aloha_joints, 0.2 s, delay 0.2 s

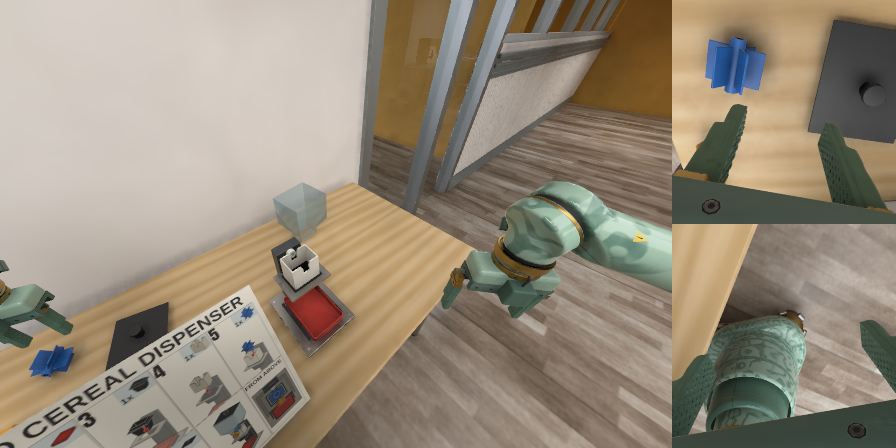R joints 85 53 -76 122 -136 119 -153, 421 -221 223, 0 0 -100, 0 -100 0, 110. L joints 94 106 -105 94 114 -83 44, 279 635 136, -1 0 -100, 53 -85 -1, 56. Torso joints 286. Base. Camera 171 12 609, 75 11 -66, 15 -99 0
[1.636, 1.847, -1.824, 1.644, 1.985, -1.451, 0.766, 0.50, 1.492, 0.928, -1.326, 2.131, -2.375, 2.081, -2.669, 1.00, 0.286, 0.000, 0.000, 0.000]

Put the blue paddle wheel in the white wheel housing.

[1.671, 1.799, -1.988, 1.386, 2.033, -1.294, 0.462, 0.50, 1.495, 0.929, -1.326, 2.131, -2.374, 2.084, -2.670, 1.00, 0.285, 0.000, 0.000, 0.001]
